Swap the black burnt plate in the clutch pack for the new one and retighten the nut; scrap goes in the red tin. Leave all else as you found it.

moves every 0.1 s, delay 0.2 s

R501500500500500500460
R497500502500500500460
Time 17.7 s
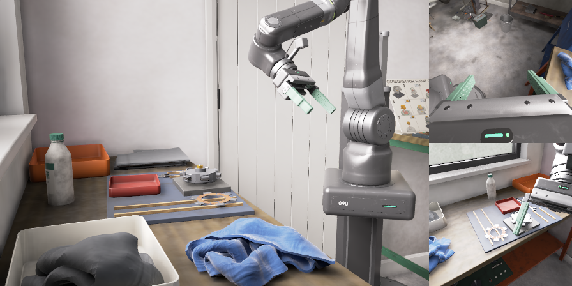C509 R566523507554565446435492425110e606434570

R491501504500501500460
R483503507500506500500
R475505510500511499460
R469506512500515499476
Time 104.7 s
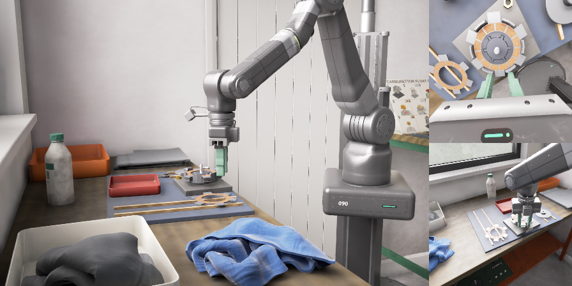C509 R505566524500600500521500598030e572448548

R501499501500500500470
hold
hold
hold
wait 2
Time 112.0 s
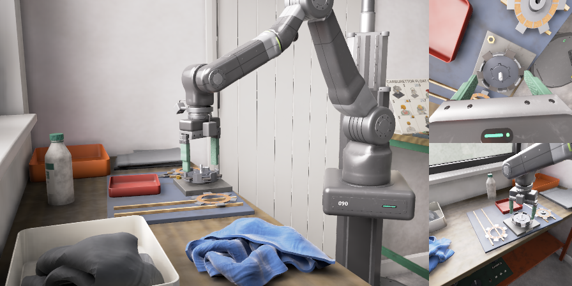C509 R491562527500600500567500574097e565452549

R501505500
R500504500
R501504500
R501504501
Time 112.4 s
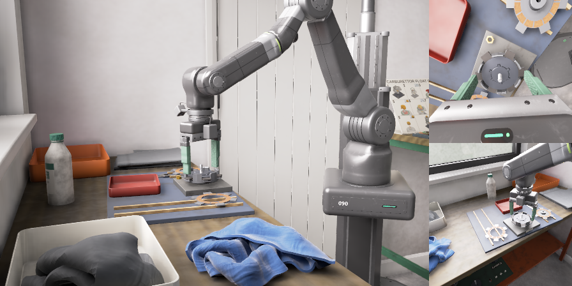C509 R491564527500600500567500574097e564453548

R501504500
R501503500
R501502500
hold
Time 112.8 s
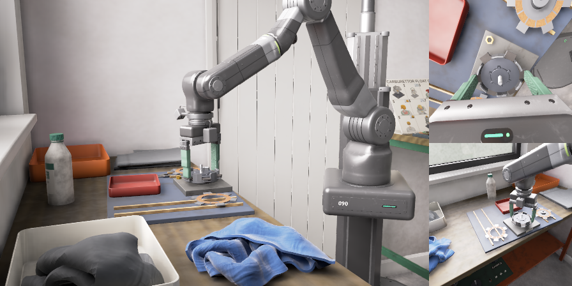C509 R491566527500600500567500574097e564454548

R501499500
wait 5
R501500501
R501501501500500500473
hold
hold
hold
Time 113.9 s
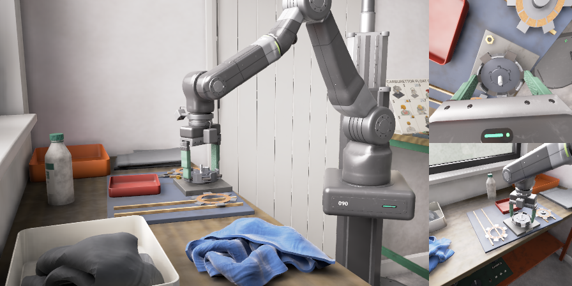C509 R491566527500600500567500574097e564454548

hold
hold
hold
hold
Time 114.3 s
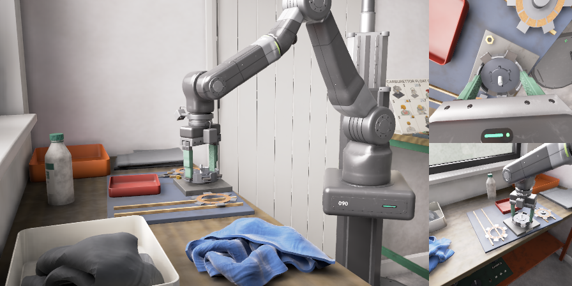C509 R491566527500600500567500574080e564454548

hold
R501496501
R501490500
R501481498
R502477496
R504481490
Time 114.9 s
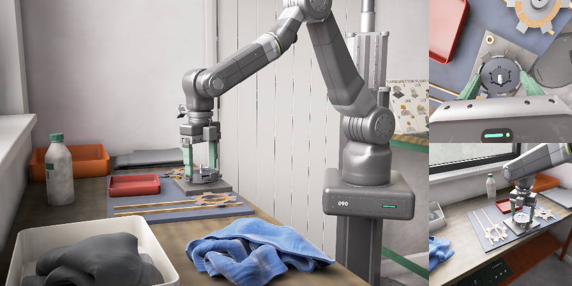C509 R491562527500600500567500574080e565452549

R505487483
R507493473
R509497466
R510499459
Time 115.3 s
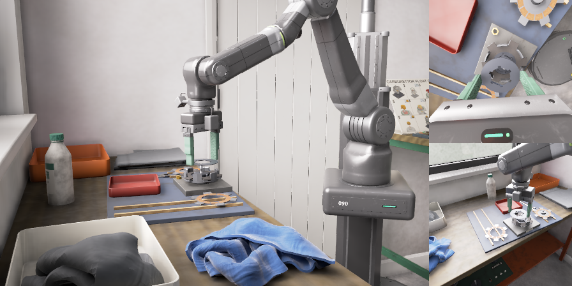C509 R493557519500600500567500574080e568451547

R511499456
R511500460500501500500
R509502468
R506506477
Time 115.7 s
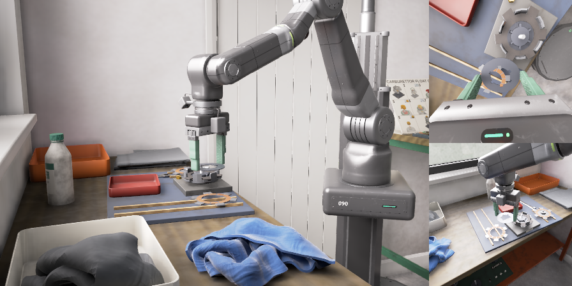C509 R497557501500600501567499574080e570454538

R504512484
R503521491
R502525497
R501522501
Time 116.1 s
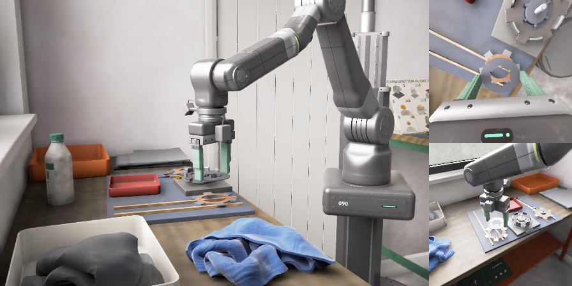C509 R499563494500600501568499574080e569457533

R501516501
R501508501
hold
hold
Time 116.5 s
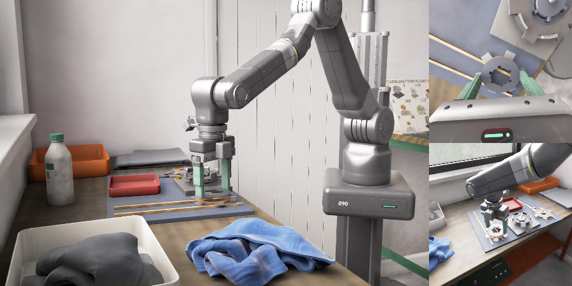C509 R499570494500600501568499574080e566460531

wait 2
R501500500
R501501500
R501502500
R501503500
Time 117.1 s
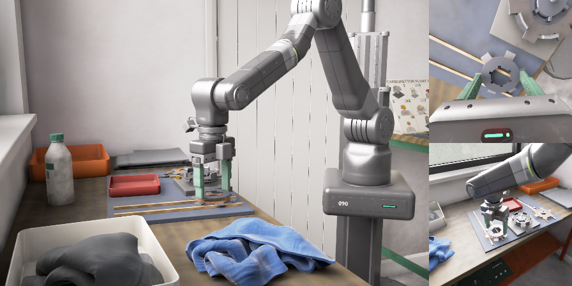C509 R499571493500600500568500574080e566460531

R501504500500499500500
R501504500
R501503501
hold
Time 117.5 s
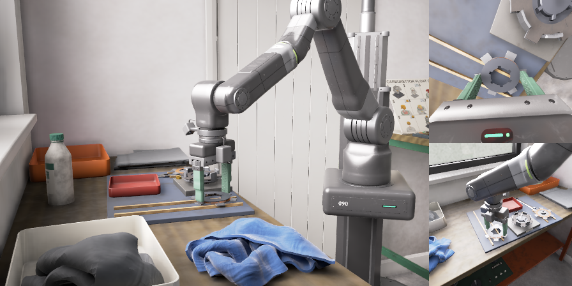C509 R499572493500600500567499574080e565461530

hold
R501500501
R501500501500500500515
hold
R502499501
hold
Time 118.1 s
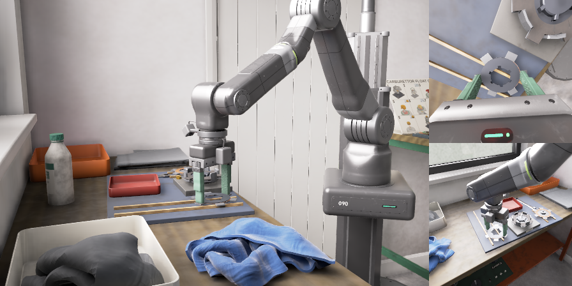C509 R499573493500600500567500574080e565461530

R501498500
R501493500
R501486501500500500460
R501477502500496500460
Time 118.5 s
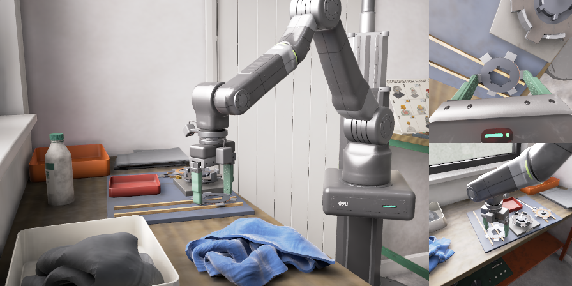C509 R499572493500600500567500574095e566460530

R501471504500492500460
R503473508500490500500
R504479513500490500460
R504486519500490500465
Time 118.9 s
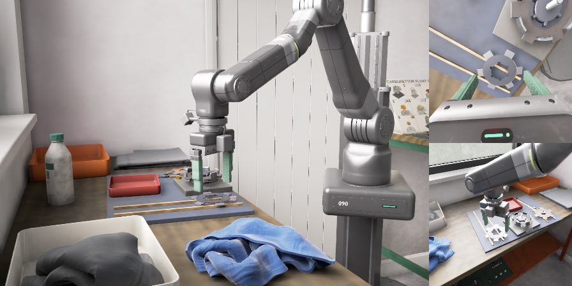C509 R499562494500600500561500579076e569456534

R505490525500489500500
R508495534500486500500
R509498541500484500500
R510500543500483500500
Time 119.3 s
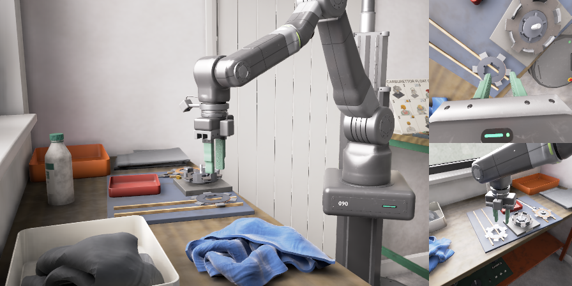C509 R501557503500600500547500588030e573451541

R509502540500484501500
R507506530500488500500
R504508518500493500500
R502506508
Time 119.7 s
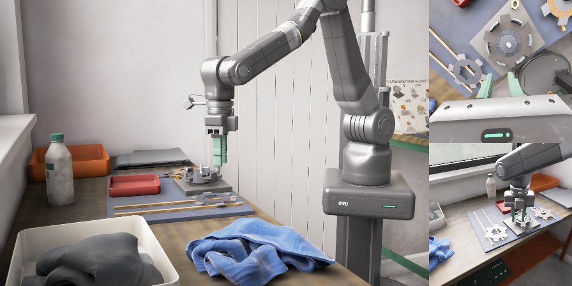C509 R504558521500600500525500597030e575446549

hold
hold
hold
R501504501
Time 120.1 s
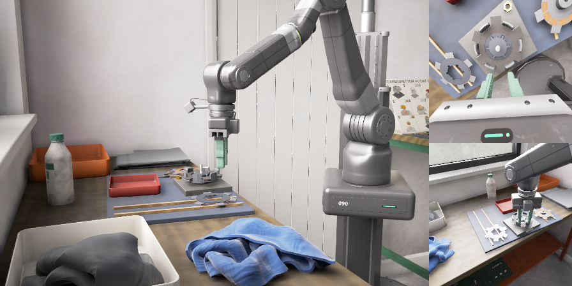C509 R505560524500600500521500598030e575446550

R502509501
R501513501
R501513500
R501510500
R501506500
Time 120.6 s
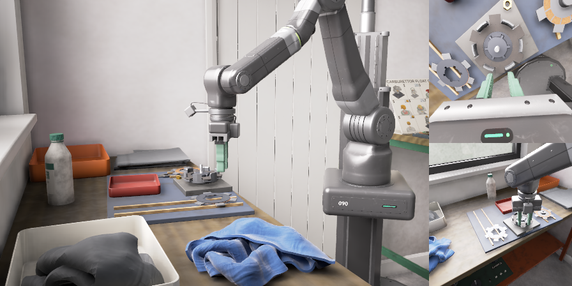C509 R505565524500600500521500598030e573448548

hold
hold
R501499501500500500470
hold
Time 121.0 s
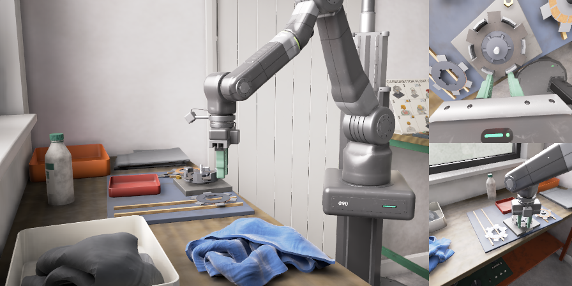C509 R505567524500600500521500598030e572449548

hold
hold
hold
hold
hold
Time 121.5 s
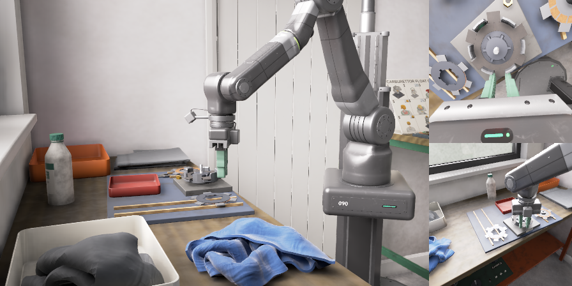C509 R505567524500600500521500598019e572449548

hold
R501494500
R501487500
R499479500500501500500
R495475499500503500500
R487480498500505500500
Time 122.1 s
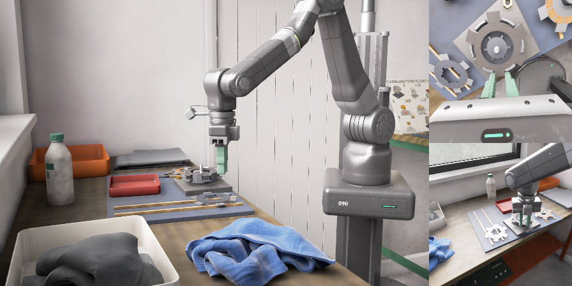C509 R505562524500600500521500598019e574447549

R477488497500506500500
R465494495500509500500
R456497492500511500500
R451500491500512501500
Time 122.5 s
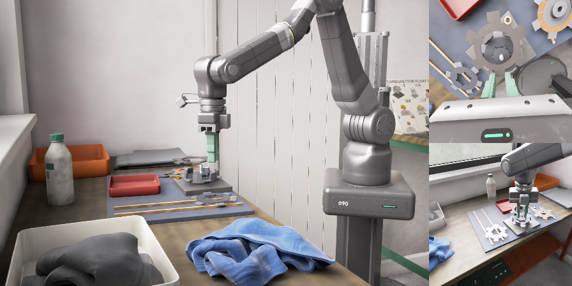C509 R495556523500600500531500595019e570450548

R449500492500513501500
R449499492500513501500
R451499492500513501500
R460502493500511501500
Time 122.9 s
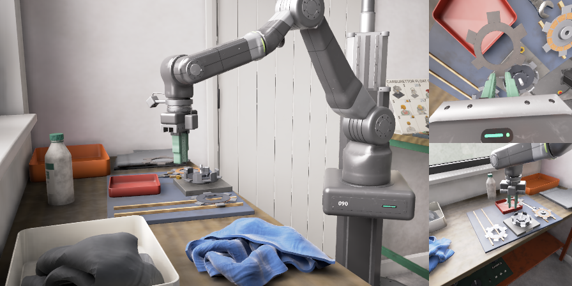C509 R472556518500600500548500587019e554462544

R470505495500508500500
R481513498500507500500
R490521499500506501500
R496522499500504501500
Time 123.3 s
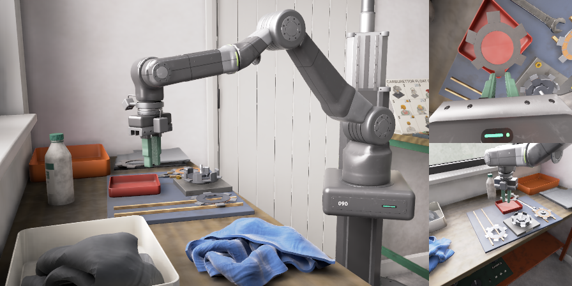C509 R458559516501600500560499580019e544474540

R500517500
R501509501
hold
hold
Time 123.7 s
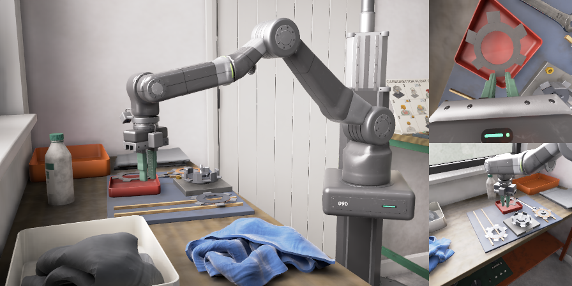C509 R457567516500600501563499578019e541478539

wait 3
R500500500
R499501500
R499502500
R500503500
